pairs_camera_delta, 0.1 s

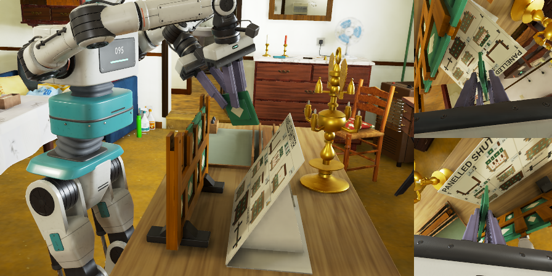R 84 -98 1148, 20 86 47, -78 43 -46, 17. L 59 -102 1189, 58 78 -23, 78 -43 46, 30. Base. Camera 546, 3 -96 -29

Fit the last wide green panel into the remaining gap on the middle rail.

R: position x=+0 y=+0 z=+0 rotation rx=+0.2 ry=+0.0 rz=-0.1 grip=-16 | L: position x=+0 y=+0 z=+0 rotation rx=+0.0 ry=+0.1 rz=+0.0 grip=+9 | base forward=+0 left=+0 turn_left=+0.0
